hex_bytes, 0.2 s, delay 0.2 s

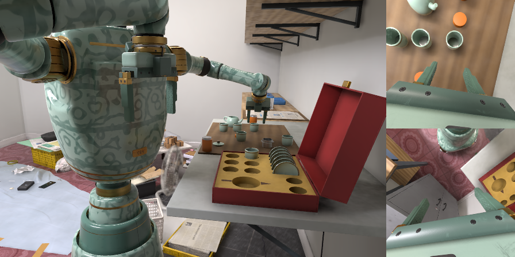R -88 102 592, 0 100 0, 63 0 78, 110. L 315 277 1363, 5 92 39, 98 2 -17, 64. Base. Camera 362, 0 23 97, 100 -1 0

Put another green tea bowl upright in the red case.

80080080080080080000091F7D98877F98117F06C1800800800
